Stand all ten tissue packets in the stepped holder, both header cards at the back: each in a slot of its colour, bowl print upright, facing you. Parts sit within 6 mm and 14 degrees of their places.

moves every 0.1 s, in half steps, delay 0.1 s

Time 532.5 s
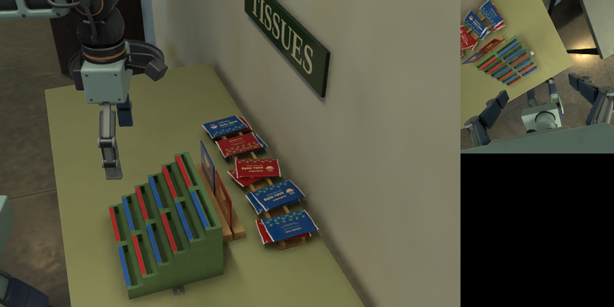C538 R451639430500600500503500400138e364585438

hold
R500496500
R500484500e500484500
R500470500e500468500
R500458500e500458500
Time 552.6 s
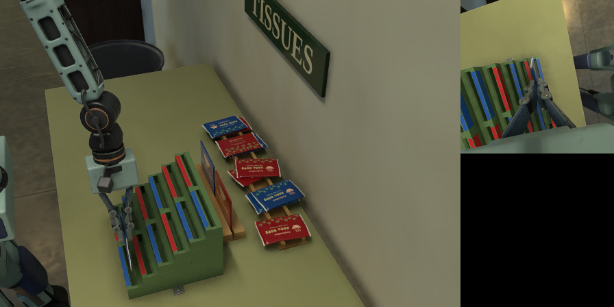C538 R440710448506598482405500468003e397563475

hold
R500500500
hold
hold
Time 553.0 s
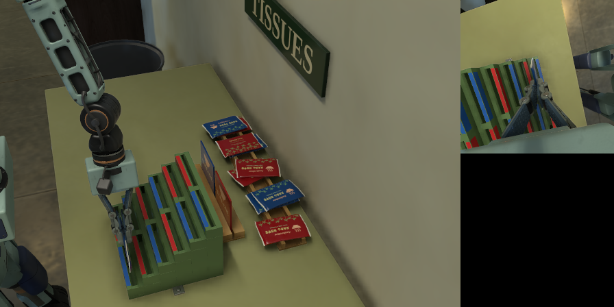C538 R440711448506598482405500468003e398564475

hold
R502506496498502500500
R502514492496502498500
R502520494
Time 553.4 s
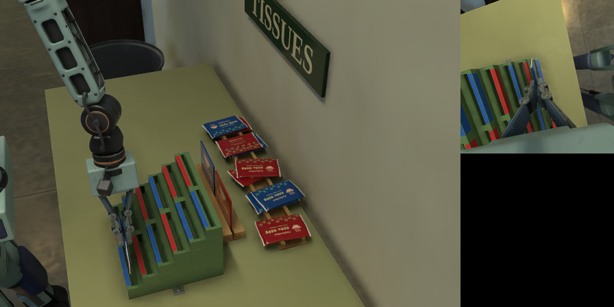C538 R441712447507598480405500469002e399565476

R500522498
R500520502
R498516508
R494508514
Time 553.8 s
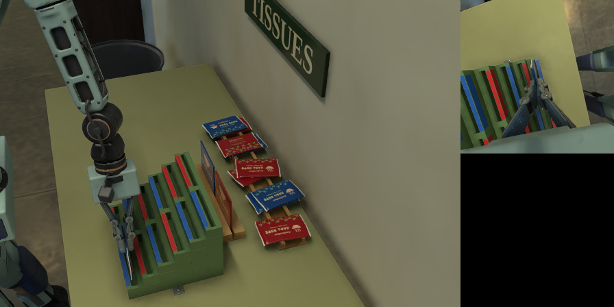C538 R441716448507598480405500469002e404567478

R494502518
R498502510508498504500
R500508498518498506500
R504514488524500506500e528496409
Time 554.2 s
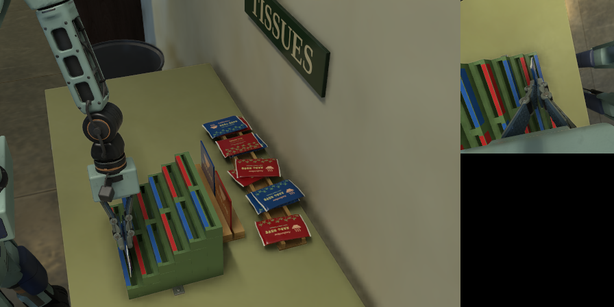C538 R440718450505599486405500468002e405567472

R504516486524500506500
R504516488520500504500
R504518490516504500500
R502516494510508498500
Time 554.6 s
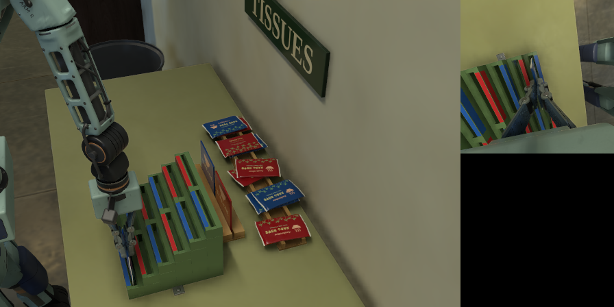C538 R441722447502600501405502470002e411568455

R500510494504512494500
R500504496502512494500
R500502496
hold
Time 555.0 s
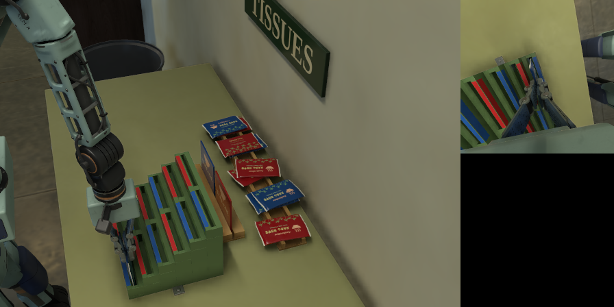C538 R441723446506600503403506477002e412569450

R500500500500502500500
hold
hold
R500500500500500500508
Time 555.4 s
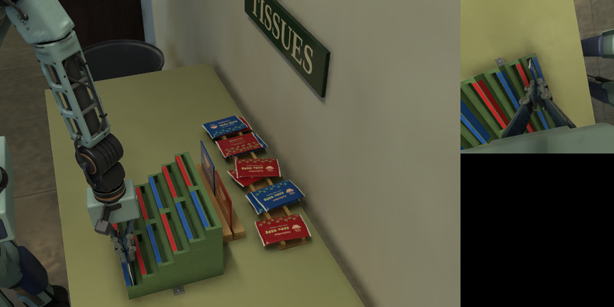C538 R441723446506600503403506477002e412569450

hold
hold
hold
hold
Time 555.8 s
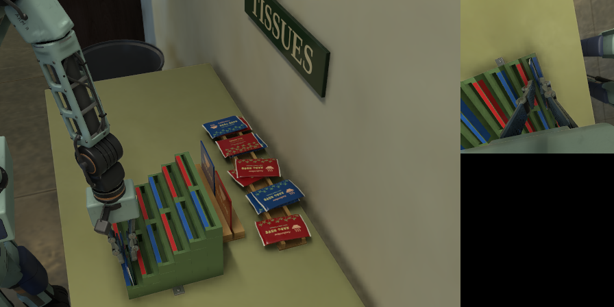C538 R440723446506600503403506477014e412568450

R500490500
R502474500
R508450510500494500500
R518430524498488500540
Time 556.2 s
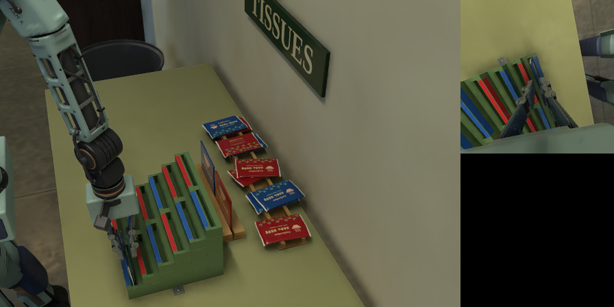C538 R441717447506600503403506476014e406565453

R535426541498480500540
R549436559498474502540
R559448567498468502540
R563452571498466502540
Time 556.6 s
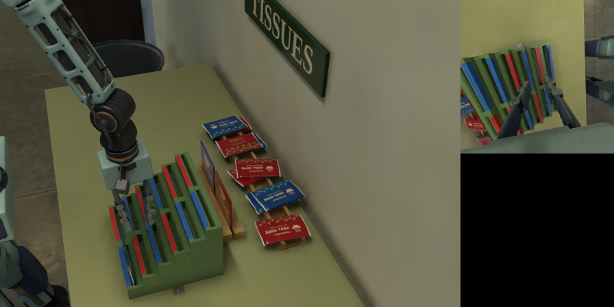C538 R451702458505600502410505458048e396561461

R564462573500466500540
R566472575500464500527
R566484575498464500500
R566492575498464500500
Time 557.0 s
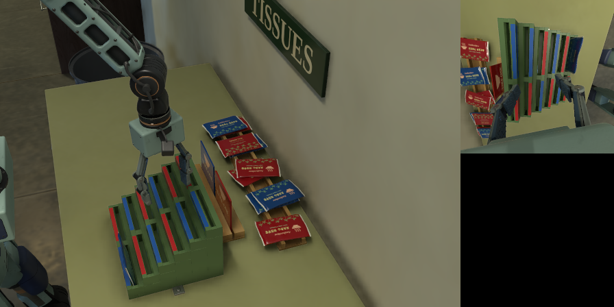C538 R465696475503600502424504435089e401563467

R566496577500464500500
R566498577500464500500
R566500575500464500500
R566500575500464500500
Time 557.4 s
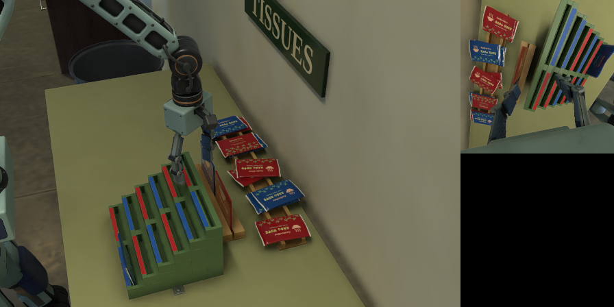C538 R480695492502600502445502416089e411571473

R566508575500464500500
R566520577500464500500
R566536575500466498500
R561548571500466498500
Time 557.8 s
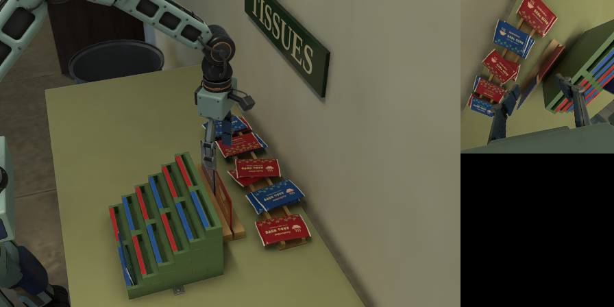C538 R494700508500600501469501405089e423583481

R559552567500468498500
R561554569500468498500
R559554567500468500500
R553550561500470500500
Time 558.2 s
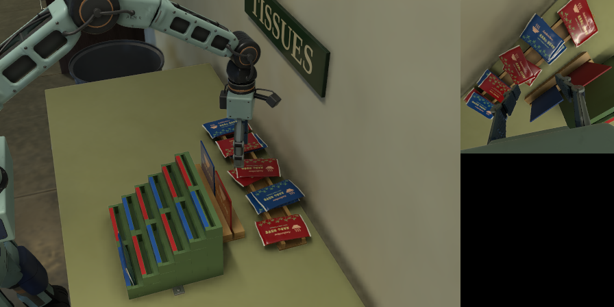C538 R507711523499600500494500400089e435603488

R545544551500476498500
R537538541500482498500
R525530528500488498500
R512522512502494498500
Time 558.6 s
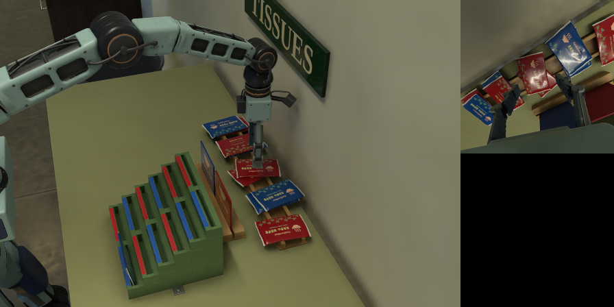C538 R514720532499600499509499400089e441621493

R504512504
hold
hold
hold
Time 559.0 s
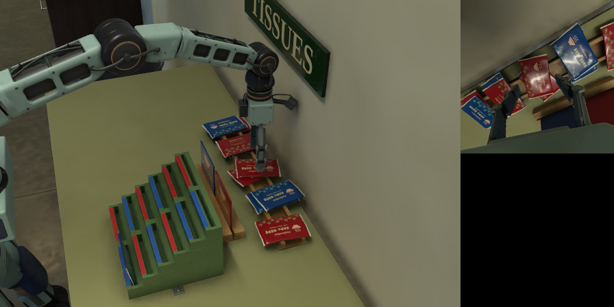C538 R515721533500600500510500400089e441623493

hold
R502512500500504500500
R502524500500508500500
R500532500500508500500
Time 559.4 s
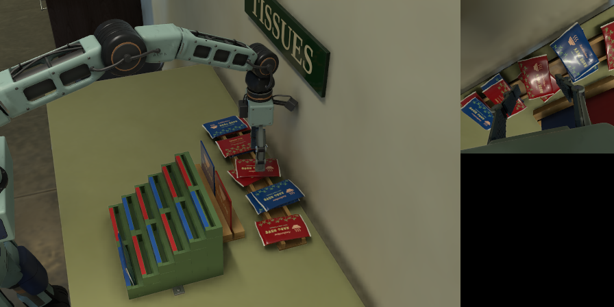C538 R515724533500600500506500400089e442624494

R500532502500506498500
R502526502
R500520500500500500468
R500510500
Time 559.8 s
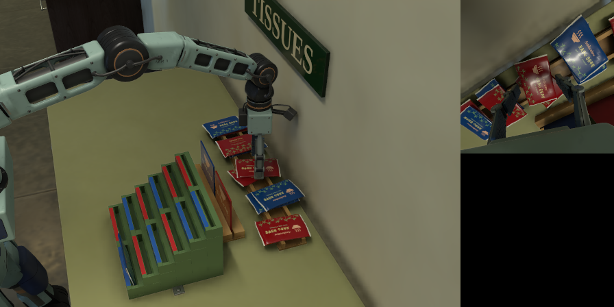C538 R515730533500600500504500400089e442628494

R500504500
hold
hold
hold
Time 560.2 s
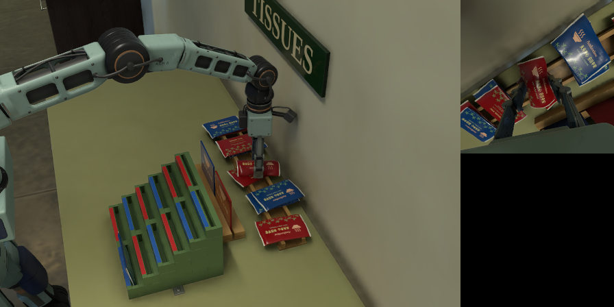C538 R515730533500600500504500400057e442628494

hold
hold
R500498500
R500492500
R500482498
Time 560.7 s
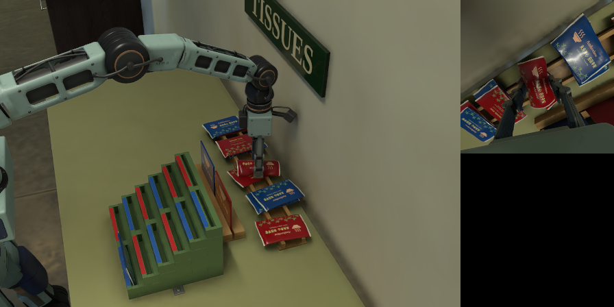C538 R515730533500600500504500400057e442627494

R498464490
R494448480500498500500
R489436462500496500500
R483430446500496500500
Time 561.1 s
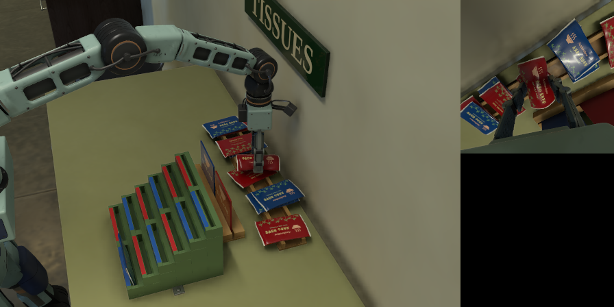C538 R514721530501600500505500400057e440616491

R479428434500494502500
R479430428498492502500
R476438420498492502500
R474448413500492502500
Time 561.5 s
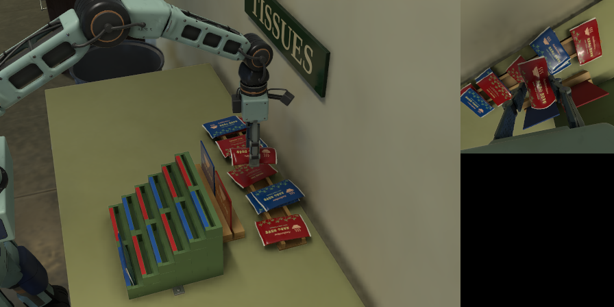C538 R510706515501600500510500401057e435597482

R472458409500492502500
R472466407498492502500
R470470407498492502500
R470474403500492500500
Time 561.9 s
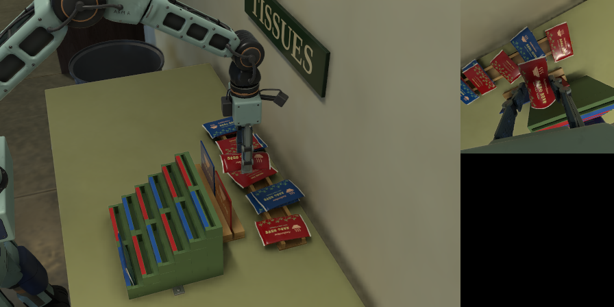C538 R504697495500600500516500401057e428584470

R470482401500490500500
R470490403498490502500
R470496403498492502500
R472496403500492502500
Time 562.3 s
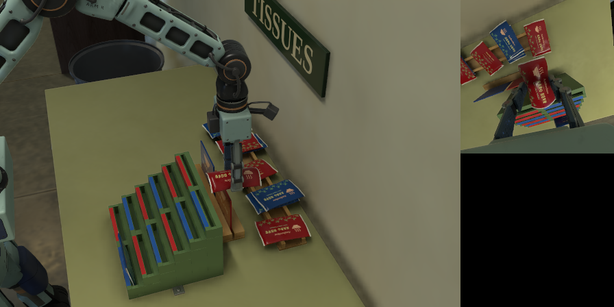C538 R497693473501600500523500403057e422576459

R472496407500492502500
R474498417498492500500
R481502430498492500500
R485504446
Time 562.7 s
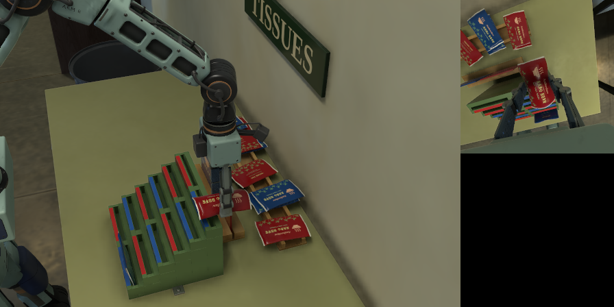C538 R492693454501600500529500404057e418573451

R489510466
R496512484498498500500
R498508496
hold
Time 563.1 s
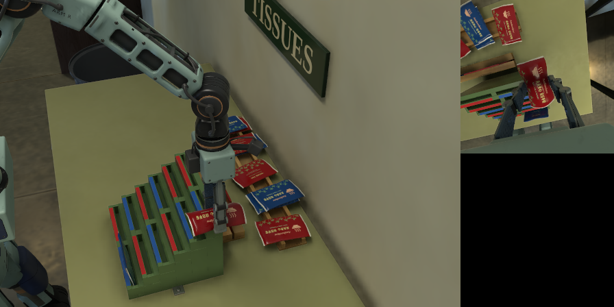C538 R490695447501600500532500405057e418573449

R500500500
hold
hold
R500506500
R498512502502500502500
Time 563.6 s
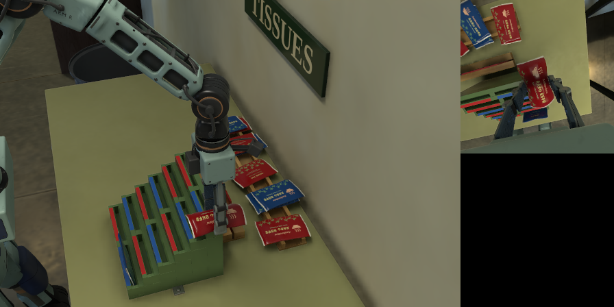C538 R490695447500600499531499405057e418573449

R498514502
R500510500500502500533
hold
R500500500500500500500
